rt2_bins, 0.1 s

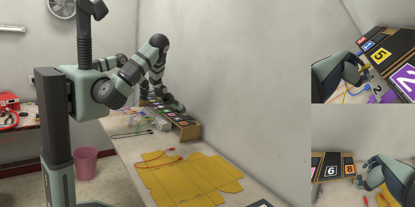R 524 -198 201, 40 29 -87, 57 -82 -1, 14, tips 14 21 91, 14 59 92, 6 36 62, -8 33 55. L 651 242 107, 32 -3 -95, -30 -95 -7, 3, tips 16 -27 91, 16 -48 92, 5 -37 55, -8 -35 49. Base. Camera -348 -921 647, 65 68 -33, 74 -67 8

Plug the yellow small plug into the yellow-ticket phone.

0 128 128 128 128 128 128 211 128 128 128 128 128 128 128 128 128 128 128 128 129 128 128 129 130 129 254 128 128 128 128 128 128 128 128 128 128 128 128 128 128 128
